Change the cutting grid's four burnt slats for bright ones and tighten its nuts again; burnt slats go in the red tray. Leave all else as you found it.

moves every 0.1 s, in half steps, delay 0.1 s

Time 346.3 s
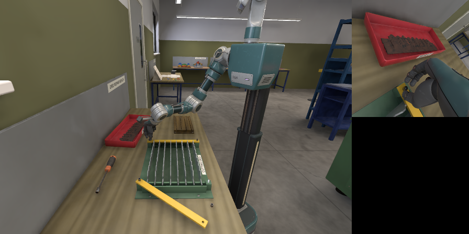C522 R463622465500600500446500584019t515530624i524564626m506564626r490540566l479538560e530581506

R502498499
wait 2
R504510501
R504518501
hold
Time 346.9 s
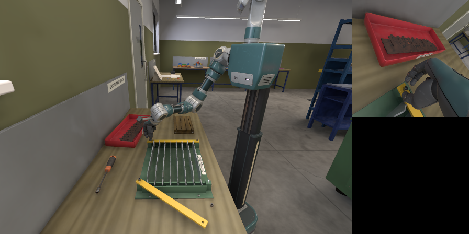C522 R463624465500600500446500584020t515529624i524565626m506565626r490540566l479538560e531581506

R502502499
hold
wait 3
R502498501
hold
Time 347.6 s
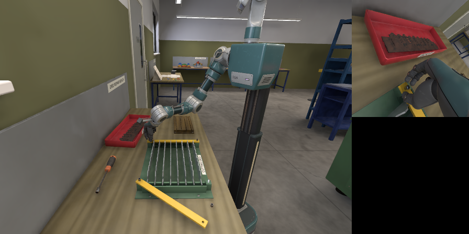C522 R463624465500600500446500584020t515529624i524565626m506565626r490540566l479538560e531581506

hold
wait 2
R501498498498498501500
hold
hold
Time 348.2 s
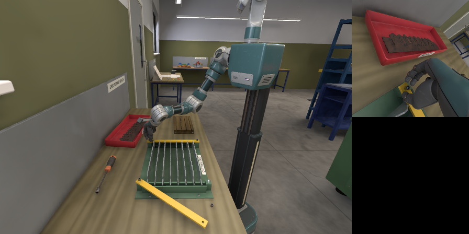C522 R462624465500600499445500584020t515529624i524565626m506565626r490540566l479538560e531582506

R502500499500496500500
R502500499500490500500
R504498499500466500500
R504498499502438499500
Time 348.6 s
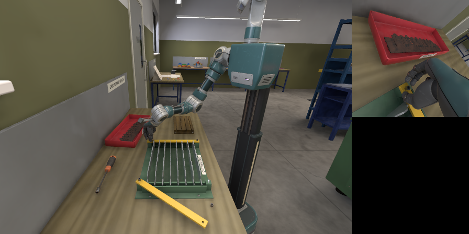C522 R462624465500600499436500577020t515529624i524565626m506565626r490540566l479538560e532582509

R504500501502416499500e499494594
R502500501500404500500
R502498501499400498500
R504498499499398498500e484456607
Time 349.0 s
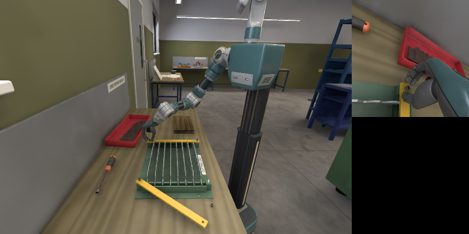C522 R462624465500600500402500519021t515529624i524565626m506565626r490540566l479538560e531579531

R503498497500398500500
R504498499498398501500
R504498499498400499500
R502498501499404498500
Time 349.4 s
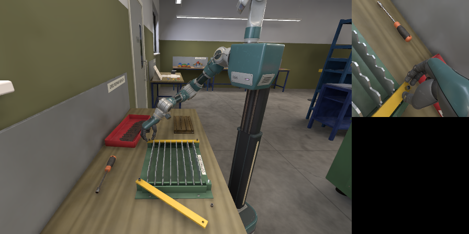C522 R463624464500600501421501439020t515529624i524565626m506565626r490540566l479538560e525566549

R500498500500414500500
R500496500498430501500
R500496500498458499500
hold
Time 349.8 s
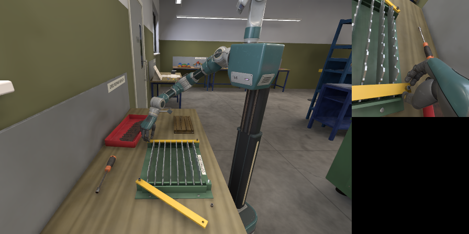C522 R463624464500600500453500412020t515529624i524565626m506565626r490540566l479538560e517556553

hold
hold
R504500499500528500500t500505500i500494500m500494500
R503502497500556500500
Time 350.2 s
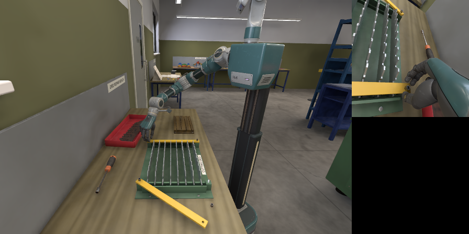C522 R463624464500600500447500415018t515530624i524563626m506564626r490540566l479538560e518556553

R503500497501568502500t500505500i500494500m500494500
R502500499499564502500t500504500i500494500m500494500
R502500499499540502500t500505500i500494500m500494500
R502500499500516500500t500504500i500493500m500494500
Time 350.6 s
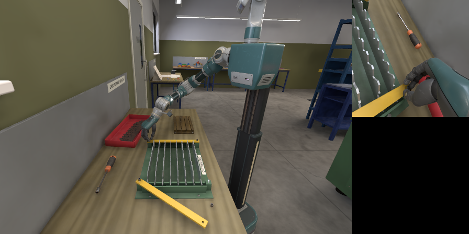C522 R463624464500600499417499445004t515536625i524554626m506555626r490540566l479538560e524564550

R502500499502506499500t500501499i500498499m500498499
R504500499502508499500t501507498i499497498m500497498r500500499l500501499
R504500499500526500500t501512496i498496498m500496497r500500497l501500497
R504500499501548502500t501510497l501500497
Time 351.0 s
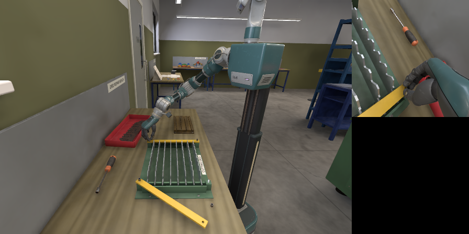C522 R463624464500600500411500453001t515537624i524553625m506554625r490540565l479539558e525567548

R501500498501566502500t501510497r500500497l501500497
R501500498501576502500t501510496i499495497m500495497r500500497l501500497e521546437
R501500498500578500500t502512496m500494497
R499500498500576500500t502512496r500500497l500500498
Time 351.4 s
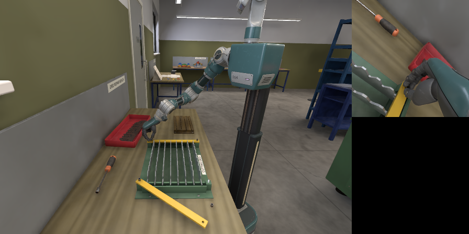C522 R463624465500600499401500512001t514538624i524552625m506554625r490540561l480539555e530576536

R501498498501570502500l500500498
R502498499501560502500r500501497l500501498
R502498499501536502500t503513496m499493497
R502498499500514500500
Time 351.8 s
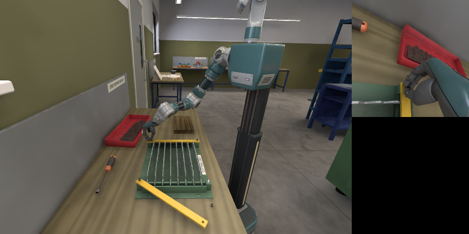C522 R463624465500600500411500546000t514539624i524553625m506555625r490541558l479540552e532581523

Rt503510497i499496499r500501499l500501499
Rt502508497m500495497
Rt501506498i499497499m500496498
R499498498t500502499i500499499m500499499
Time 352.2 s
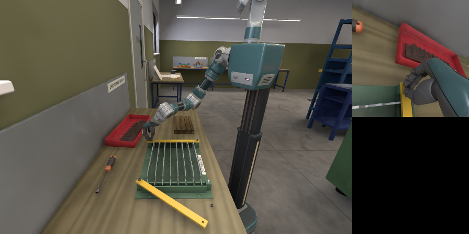C522 R463624465500600499411500546001t515538624i524553625m506554625r490541557l479541552e532581522

R499498498500498500500t499500500i500500499m500501500r500499500l500499501
Rt499500500i500502500m500502500
R502496499501498502500t500499500i500502500m500502500
R502498499501496502500t500499499i500503500m500503500
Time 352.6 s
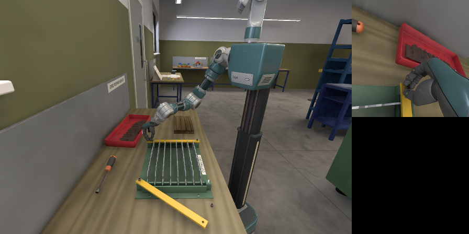C522 R462624465500600500411500545005t514536624i524555625m506556625r490541557l478540552e532581522

R502498499500488500500t500495499i500506500m500507500r500500502l501500501
R504498499500462500500t501492500i500509501m500509500r500500504l500500503e490486545
R504498501502432499500m500506501r500499504
R505500503502410499500t500498500m500503500r500500505
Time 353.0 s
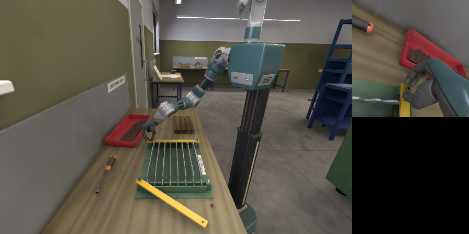C522 R462624464500600500402500519020t515529624i524563625m506565625r490540561l478540555e530578531

R504500501499400498500i500502500r500500504l500500502
R504498499499404498500r500501503e469436584
R502498499500420500500t500500501r500500502
R502498499498452501500l501500502
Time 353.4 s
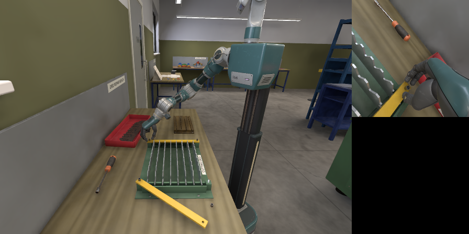C522 R462624464500600501414500449021t515529624i524565625m506565625r491540565l478540557e525567548

hold
hold
Rl500500501
R502498501500500500500t500504500i500497500m500498500
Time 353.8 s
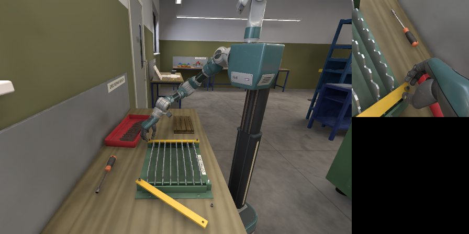C522 R463623464500600500416499446021t515529625i524565625m506565625r491540566l479540559e524565549

R502500501500496500500t500506500i500495500m500495500
R504500499500492500500t500506500
R504500499500492500500t500506500i500495500m500495500
R502500499500492500500t500506500i500495500m500495500
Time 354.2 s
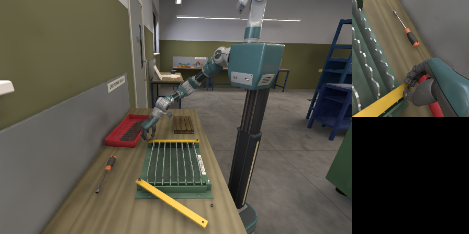C522 R463624464500600500418500443009t515535625i524560625m506560625r491540566l479540559e523564550

Rt500506499i500495500m500495500
Rt500501499i500495500m500495500
R501500498500502500500i500495500m500498500
R501500498500510500500t500506498i499499499
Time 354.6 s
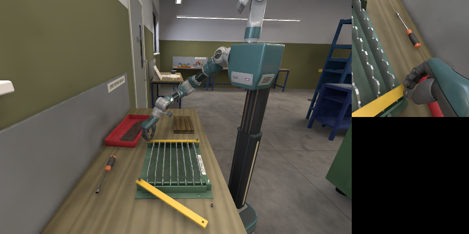C522 R463624464500600499418500442003t515536625i524553626m506555626r491540566l479540559e523564550

R504500499500538500500t501512497i499498498m500498498r499500499l500500499
R504500499501568502500t502518495i498497498m500496498r500500497l500500497
R501500498501592502500t503517494i499495498m500495497r500500497
R499500498501606502500t503515495r500500497l501501498e526560407
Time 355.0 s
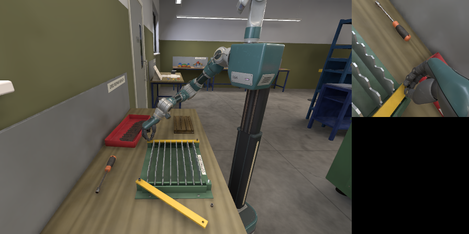C522 R463624465500600499402500482000t514539624i524554625m506555625r490540563l478540556e529573541

R498500499501610502500r500500497l501501498
R498500499501610502500t504514495i498495498m499493497l501501498
R498500501501600502500t506515495r500500497l500500498
R500500500501584502500
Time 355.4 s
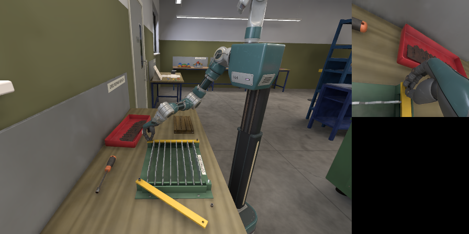C522 R463624464500600499422501563000t511540624i523552624m506556625r490540559l479541554e532582518

R501500502502550501500t508515495i499497499r500501497l500500498e493500448
hold
hold
Rt509515495m500492495r499501499l500501499
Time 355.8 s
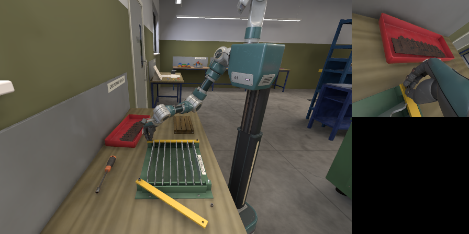C522 R463624464500600500432500573000t511539624i524553625m506556625r491541557l479541552e531582511

R502498499500500500500
hold
Rt509514495r500502499
hold
R502498499
hold
